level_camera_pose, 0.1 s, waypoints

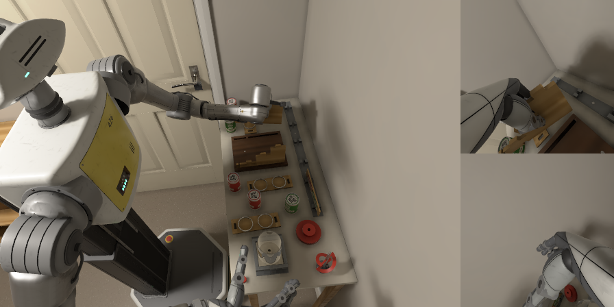R 12 628 164, 54 -1 84, 78 38 -49, 104, tips 9 -10 133, 25 112 135, 7 113 135, -11 113 131. L 62 935 910, -1 100 1, -15 0 -99, 4, tips 17 -41 135, 25 -61 135, 7 -61 134, -11 -72 131. Base. Camera 1894, -9 80 60, 99 11 0
R503657291554499584578538451104t500500500i500500500m500500500r500500500 L515734478499600501485500401004t500500500i500500500m500500500r500500500 B500500500

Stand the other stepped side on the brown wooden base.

L511746475497600500503500400000t504480493i498511496m499508496
